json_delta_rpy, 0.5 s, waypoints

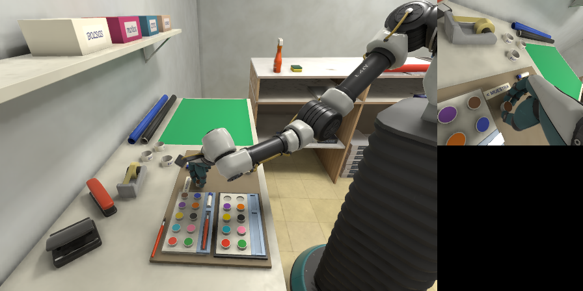R 539 -453 887, 0 0 -100, -9 -100 0, 17, tips 15 30 124, 24 62 125, 6 62 125, -10 40 64, -21 39 57. Base. Camera 820 43 1374, -50 -69 -52, -80 60 -1

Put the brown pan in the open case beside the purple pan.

{"arm": {"position": {"x": -28.0, "y": 82.7, "z": 26.2}, "grip": 0.02, "thumb": {"thumb_x": 0.9, "thumb_y": 13.3, "thumb_z": -4.0}, "index": {"index_x": -1.2, "index_y": -8.0, "index_z": -1.9}, "middle": {"middle_x": 0.2, "middle_y": -7.1, "middle_z": -2.9}, "ring": {"ring_x": 0.1, "ring_y": -0.1, "ring_z": -4.7}, "little": {"little_x": 0.4, "little_y": 0.3, "little_z": -3.6}}}
